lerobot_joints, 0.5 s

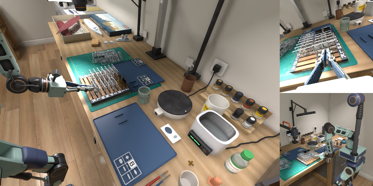R joints -71 61 -8 136 56 -65 21, 404 241 848, 89 2 -46, 1 -100 -3, 3. Torso joints 400. Base. Camera 322 -351 1338, 42 60 -68, 85 -52 6
{"j1.pos": -70.7, "j2.pos": 61.1, "j3.pos": -7.8, "j4.pos": 135.5, "j5.pos": 55.9, "j6.pos": -65.0, "j7.pos": 21.3, "grip.pos": 2, "t1.pos": 400.0, "forward.pos": 0.0, "left.pos": 0.0, "turn_left.pos": 0.0}

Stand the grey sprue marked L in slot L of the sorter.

{"j1.pos": -69.7, "j2.pos": 62.6, "j3.pos": -7.5, "j4.pos": 135.8, "j5.pos": 53.4, "j6.pos": -66.5, "j7.pos": 25.5, "grip.pos": 0, "t1.pos": 400.1, "forward.pos": 0.0, "left.pos": 0.0, "turn_left.pos": 0.0}
